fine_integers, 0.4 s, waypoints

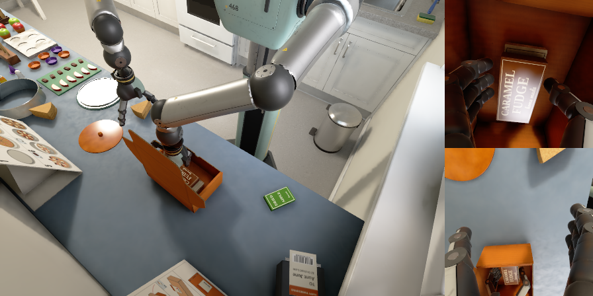R 479 -236 1012, -1 -1 -100, -100 4 1, 126, tips 0 -76 145, 23 73 147, 0 74 146, -23 74 146. L 541 10 897, -1 0 -100, -100 -3 1, 67, tips 0 44 145, 23 -42 147, 0 -41 147, -23 -42 147. Base. Camera 818 382 1672, -48 -32 -81, -59 81 3
47919,-23562,101180,21718,-22547,-43,12610,0,-7552,14525,2303,7338,14684,0,7397,14642,-2303,7415,14647,54092,1042,89662,22500,-21831,-70,6725,0,4350,14473,2303,-4161,14680,0,-4144,14683,-2303,-4209,14673,0,0,0

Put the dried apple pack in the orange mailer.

47917,-23551,101179,21714,-22542,-34,12610,0,-7494,14516,2303,7371,14671,0,7375,14708,-2303,7354,14654,54133,1156,98916,22498,-21830,-79,6816,0,4401,14470,2303,-4200,14682,0,-4233,14684,-2303,-4182,14671,-6,0,-3
